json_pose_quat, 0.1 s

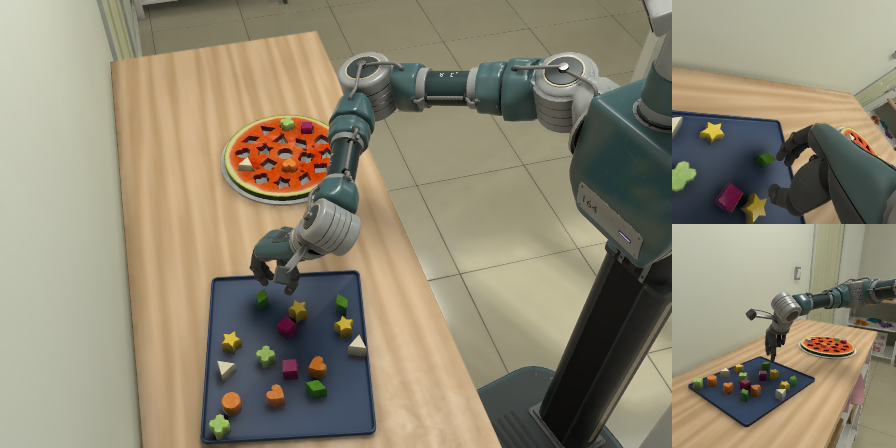R 545 -258 78, 1 1 -100, 48 -88 0, 31, tips 15 24 124, 23 70 125, 7 70 125, -10 40 66, -22 39 60. Base. Camera 803 465 1067, -31 -60 -74, -89 46 0
{"arm": {"position": [0.545, -0.258, 0.078], "rotation": [0.003, -0.969, -0.248, -0.005], "gripper": 0.031, "thumb": [0.015, 0.024, 0.124], "index": [0.023, 0.070, 0.125], "middle": [0.007, 0.070, 0.125], "ring": [-0.010, 0.040, 0.066], "little": [-0.022, 0.039, 0.060]}, "base": [0.000, 0.000, 0.000]}

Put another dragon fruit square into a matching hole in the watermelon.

{"arm": {"position": [0.554, -0.216, 0.071], "rotation": [0.003, -0.980, -0.201, -0.004], "thumb": [0.015, 0.023, 0.124], "little": [-0.021, 0.039, 0.060]}}
